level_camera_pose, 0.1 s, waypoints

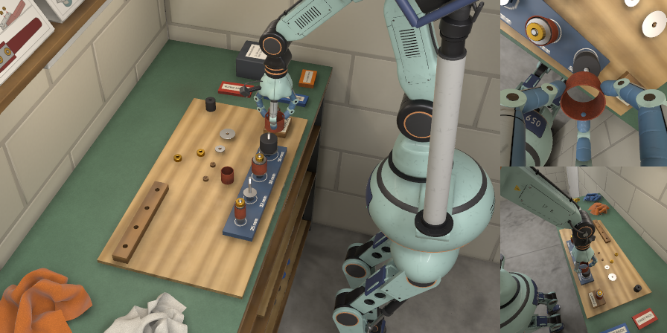R 68 1103 1349, 1 100 -1, 12 1 99, 48, tips 0 -33 146, 28 15 146, -27 16 146. Base. Camera 1268, 0 69 72, 100 0 0
R517776587501600499512501599048t500500500i500500500m500500500 B500500500

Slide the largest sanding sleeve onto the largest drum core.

R519778590501600500512500599034t500512496i485491494m516491494
